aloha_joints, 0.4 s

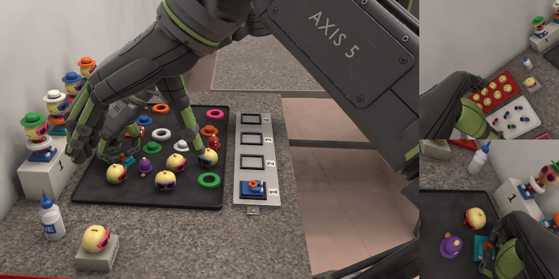R joints 78 15 -97 50 91 -38 -6, 655 -52 17, 0 0 -100, 76 65 0, 5, tips 18 32 106, 18 60 108, 6 43 74, -10 40 65, -21 39 60. L joints 87 63 -59 108 72 -90 40, 498 309 302, 0 0 -100, -100 0 0, 96, tips 15 12 123, 21 -106 124, 4 -106 125, -13 -107 122, -28 -104 102. Torso joints 402. Base. Camera 398 653 530, 7 -84 -54, -100 -8 0
[1.516, 1.107, -1.027, 1.887, 1.260, -1.568, 0.697, 1.00, 0.015, 0.012, 0.123, 0.021, -0.106, 0.124, 0.004, -0.106, 0.125, -0.013, -0.107, 0.122, -0.028, -0.104, 0.102, 1.359, 0.263, -1.696, 0.877, 1.594, -0.659, -0.113, 0.05, 0.018, 0.032, 0.106, 0.018, 0.060, 0.108, 0.006, 0.043, 0.074, -0.010, 0.040, 0.065, -0.021, 0.039, 0.060, 0.402, 0.000, 0.000, 0.000]

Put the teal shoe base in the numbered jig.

[1.519, 1.107, -1.025, 1.887, 1.263, -1.572, 0.697, 1.00, 0.015, 0.012, 0.123, 0.021, -0.106, 0.124, 0.004, -0.106, 0.125, -0.013, -0.107, 0.122, -0.028, -0.104, 0.102, 1.493, 0.355, -1.795, 1.122, 1.489, -0.679, 0.202, 0.00, 0.018, 0.039, 0.103, 0.019, 0.052, 0.105, 0.006, 0.043, 0.069, -0.010, 0.040, 0.060, -0.020, 0.040, 0.055, 0.401, 0.000, 0.000, 0.000]
